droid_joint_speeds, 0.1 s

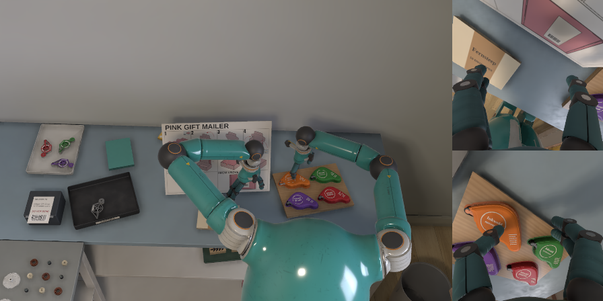R joints 105 27 -77 76 -99 87 -79, 543 20 52, 10 -7 -99, 86 -49 12, 78, tips 0 -48 145, 12 46 147, -12 48 147. L joints 104 79 -85 127 -81 81 17, 371 228 81, -13 5 -99, 61 -79 -12, 126, tips 0 75 145, 12 -74 147, -12 -74 147. Torso joints 424. Base. Camera -659 213 1652, 61 6 -79, 14 -99 3

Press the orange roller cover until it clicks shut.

[-0.05, -0.05, -0.04, -0.10, -0.04, -0.07, -0.05, 0.38, 0.000, 0.000, 0.000, 0.000, 0.000, 0.000, 0.000, 0.000, 0.000, 0.00, 0.00, 0.00, -0.02, 0.00, 0.00, -0.02, 0.00, 0.000, 0.000, 0.000, 0.000, 0.000, 0.000, 0.000, 0.000, 0.000, -0.001, 0.000, 0.000, 0.00]
